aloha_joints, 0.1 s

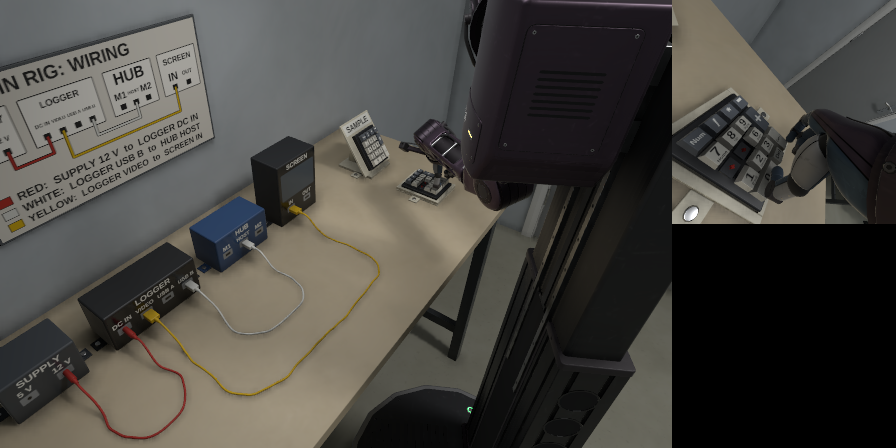R joints -14 -2 61 97 -24 -77 63, 67 -486 30, -11 7 -99, -53 -85 0, 23, tips 13 14 90, 13 63 91, 5 37 62, -8 33 55, -18 33 49. Torso joints 836. Base. Camera 228 583 730, 9 -77 -63, -99 -12 0
[-0.247, -0.027, 1.072, 1.687, -0.427, -1.349, 1.099, 0.29, 0.013, 0.014, 0.090, 0.013, 0.063, 0.091, 0.005, 0.037, 0.062, -0.008, 0.033, 0.055, -0.018, 0.033, 0.049, 0.836, 0.000, 0.000, 0.000]

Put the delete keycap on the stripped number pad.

[-0.266, -0.037, 1.086, 1.753, -0.364, -1.381, 1.074, 0.29, 0.013, 0.016, 0.090, 0.012, 0.064, 0.092, 0.006, 0.037, 0.062, -0.008, 0.033, 0.055, -0.018, 0.033, 0.050, 0.836, 0.000, 0.000, 0.000]
